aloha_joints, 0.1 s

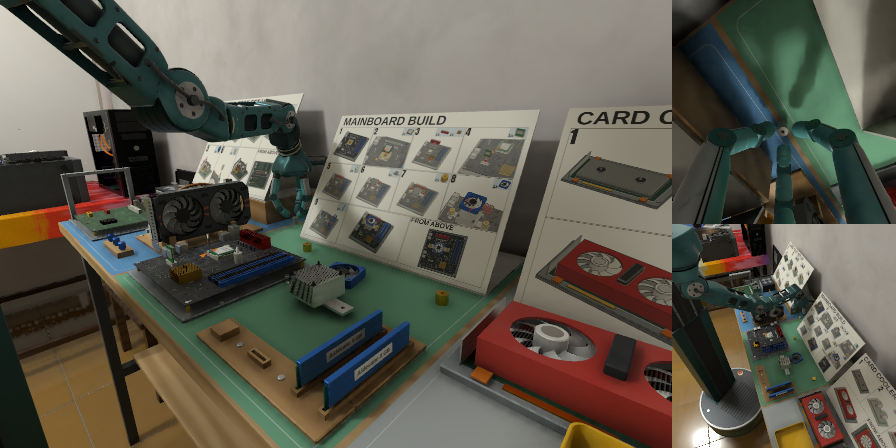R joints -66 42 51 11 -54 162, 301 541 835, -1 0 -100, -17 -99 1, 24, tips 0 -21 152, 17 10 152, -18 10 152. Torso joints 686. Base. Camera 480 -314 1060, -8 95 -29, 100 8 -2
[-1.151, 0.731, 0.882, 0.199, -0.946, 2.836, 0.16, 0.000, -0.021, 0.152, 0.017, 0.010, 0.152, -0.018, 0.010, 0.152, 0.686, 0.000, 0.000, 0.000]

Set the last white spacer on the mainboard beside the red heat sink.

[-1.151, 0.739, 0.809, 0.209, -0.880, 2.819, 0.17, 0.000, -0.021, 0.152, 0.018, 0.011, 0.152, -0.018, 0.010, 0.152, 0.687, 0.000, 0.000, 0.000]
